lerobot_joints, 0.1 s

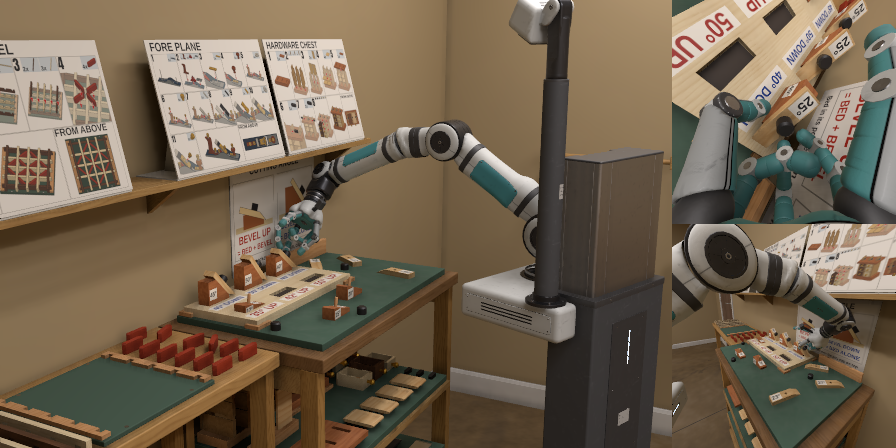R joints -15 47 67 48 73 -15, 666 348 914, -18 69 -70, 97 22 -3, 42, tips 0 -39 147, 109 -35 131, 14 20 147, -15 20 146, 20 6 93. Torso joints 541. Base. Camera -1107 1687 1473, 74 -63 -22, -65 -76 0
{"j1.pos": -15.0, "j2.pos": 47.1, "j3.pos": 66.6, "j4.pos": 47.9, "j5.pos": 73.1, "j6.pos": -14.7, "grip.pos": 27, "thumb_x.pos": 0.0, "thumb_y.pos": -38.7, "thumb_z.pos": 146.7, "index_x.pos": 109.5, "index_y.pos": -35.3, "index_z.pos": 130.7, "middle_x.pos": 14.2, "middle_y.pos": 20.0, "middle_z.pos": 146.9, "ring_x.pos": -14.5, "ring_y.pos": 19.7, "ring_z.pos": 146.5, "little_x.pos": 19.9, "little_y.pos": 6.5, "little_z.pos": 93.1, "t1.pos": 541.0, "forward.pos": 0.0, "left.pos": 0.0, "turn_left.pos": 0.0}

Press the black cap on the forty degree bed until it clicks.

{"j1.pos": -14.6, "j2.pos": 46.1, "j3.pos": 67.2, "j4.pos": 46.3, "j5.pos": 73.9, "j6.pos": -14.1, "grip.pos": 27, "thumb_x.pos": 0.0, "thumb_y.pos": -38.7, "thumb_z.pos": 146.8, "index_x.pos": 111.4, "index_y.pos": -35.9, "index_z.pos": 128.9, "middle_x.pos": 14.2, "middle_y.pos": 20.2, "middle_z.pos": 146.9, "ring_x.pos": -14.8, "ring_y.pos": 19.7, "ring_z.pos": 146.6, "little_x.pos": 19.8, "little_y.pos": 6.5, "little_z.pos": 93.1, "t1.pos": 541.0, "forward.pos": 0.0, "left.pos": 0.1, "turn_left.pos": 0.0}
